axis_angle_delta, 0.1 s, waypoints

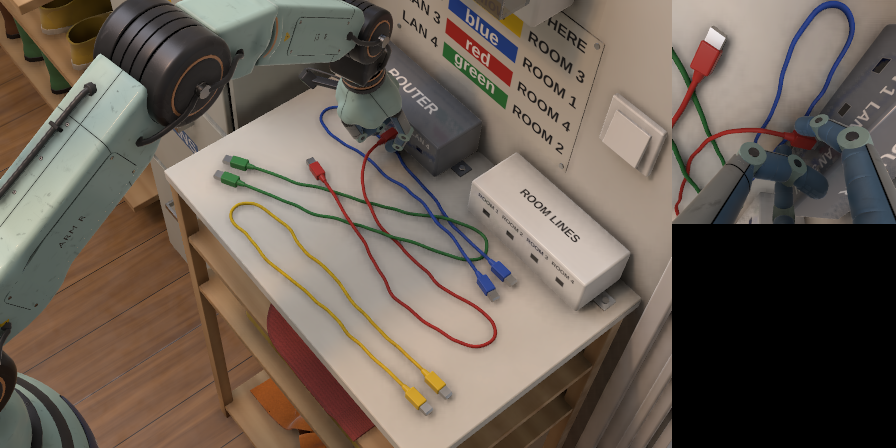R 599 267 42, 17 3 -98, 96 21 18, 31, tips 0 28 103, 18 10 147, -19 10 147. Base. Camera 156 -559 1149, 24 53 -82, 91 -42 0

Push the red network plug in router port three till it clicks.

position: -0.2 -0.1 -0.1; rotation: -0.23 0.94 0.25 2.3; gripper: 3.1; thumb: 0.0 0.0 -0.1; index: 0.0 -0.1 0.0; middle: 0.0 0.0 0.0
base: 0.0 -0.1 0.0
